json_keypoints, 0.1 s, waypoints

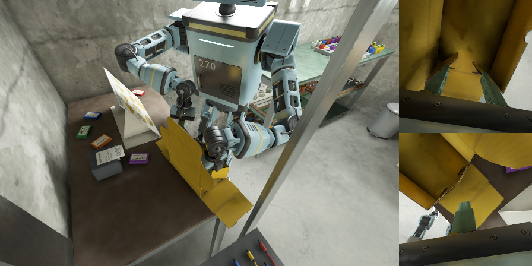R 373 -28 117, 27 -1 -96, 57 -80 17, 0. L 479 204 84, -4 -5 -100, -95 33 2, 61. Base. Camera 870 388 719, -62 -38 -69, -54 84 2
{"right": {"points": [340.3, -26.3, 232.0, 367.3, -20.0, 114.8, 378.8, -36.0, 118.3]}, "left": {"points": [484.6, 210.3, 203.3, 440.8, 217.3, 84.6, 517.7, 190.8, 82.6]}, "base": [0.0, 0.0, 0.000]}

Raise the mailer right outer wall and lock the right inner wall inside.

{"right": {"points": [325.4, -95.7, 203.9, 349.3, -92.5, 85.9, 349.6, -112.4, 87.1]}, "left": {"points": [483.6, 211.1, 191.7, 437.5, 219.0, 73.8, 514.7, 191.9, 70.3]}, "base": [-0.1, 0.1, -0.001]}
